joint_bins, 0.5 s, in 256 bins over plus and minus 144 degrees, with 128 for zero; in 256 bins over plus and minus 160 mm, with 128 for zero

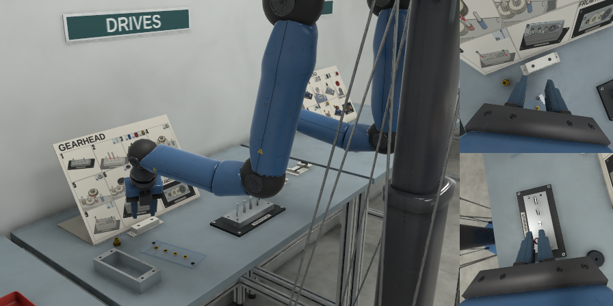R joints -3 -10 108 30 -95 98, 376 -88 101, 1 49 -87, 100 -3 0, 12. L joints 13 3 93 18 -78 134, 531 249 87, 38 -22 -90, -53 -85 -1, 38. Torso joints 805. Base. Camera -438 994 677, 62 -71 -33, -76 -65 -1

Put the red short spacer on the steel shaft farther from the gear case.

122 130 124 128 131 131 17 134 132 119 129 136 132 102 128 128 128 128
